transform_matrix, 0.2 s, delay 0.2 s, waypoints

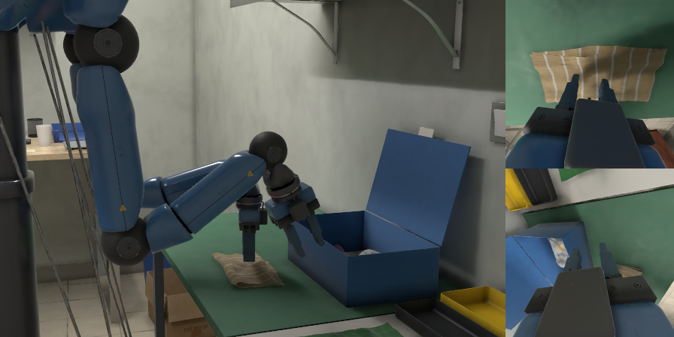R 475 -224 946, 42 4 -90, -91 0 -42, 37. L 441 72 839, 0 0 -100, -27 -96 0, 40. Base. Camera -41 -1387 1334, 31 93 -18, 95 -32 0
right matrix: 0.014 -0.905 0.424 0.475 -0.999 0.003 0.040 -0.224 -0.037 -0.424 -0.905 0.946; gripper: 0.037
left matrix: 0.962 -0.271 0.003 0.441 -0.271 -0.962 -0.003 0.072 0.003 0.003 -1.000 0.839; gripper: 0.040
base: 0.000 0.000 0.000

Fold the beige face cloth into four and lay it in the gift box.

right matrix: 0.014 -0.906 0.423 0.475 -0.999 0.003 0.040 -0.224 -0.037 -0.424 -0.905 0.945
left matrix: 0.990 -0.143 0.003 0.439 -0.143 -0.990 -0.003 0.064 0.003 0.003 -1.000 0.833
